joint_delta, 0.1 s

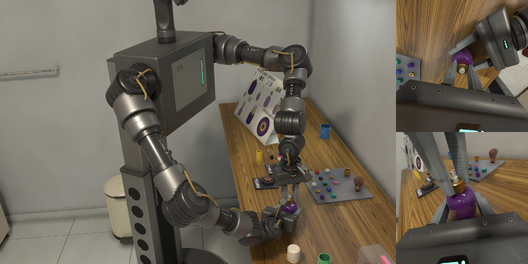R joints 48 25 -98 70 0 33 -134, 496 4 39, 6 97 -24, 100 -6 0, 58. L joints 91 -7 -127 81 -53 7 -49, 496 1 90, 0 0 -100, -76 -65 0, 25. Torso joints 835. Base. Camera 821 -1089 907, -47 76 -44, 87 50 -7

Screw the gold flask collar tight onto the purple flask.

R502499499497498505500486 L501499500503499500216486
